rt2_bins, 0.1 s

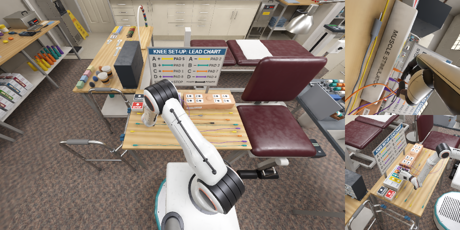R 706 169 111, 50 -84 -23, 87 50 5, 0, tips 25 53 154, 27 79 157, 9 65 89, -15 61 79, -32 60 72. Base. Head 0 54. Camera 15 158 864, 58 0 -81, 0 -100 0

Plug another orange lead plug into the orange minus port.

0 128 129 125 131 128 128 255 128 128 128 128 128 128 128 128 128 128 128 128 128 128 128 128 128 128 128 128
